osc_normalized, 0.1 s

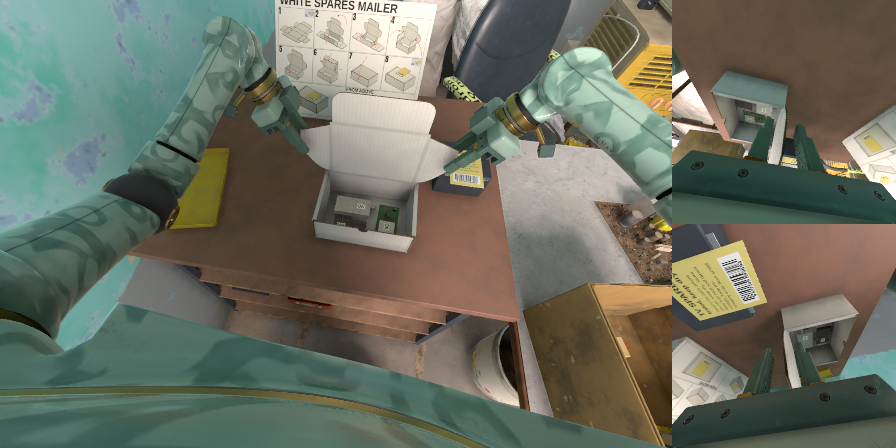R 574 -120 158, -3 50 -86, -100 -4 1, 30. L 557 189 155, 1 -50 -87, 100 4 -1, 29. Base. Head 13 59. Camera 123 16 583, 50 12 -86, 23 -97 0

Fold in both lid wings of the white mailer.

[0.000, 0.000, 0.000, 0.000, 0.000, 0.000, 0.54, 0.001, -0.003, -0.002, 0.000, 0.000, 0.000, 0.56, 0.000, 0.000, 0.000, 0.000, 0.000]
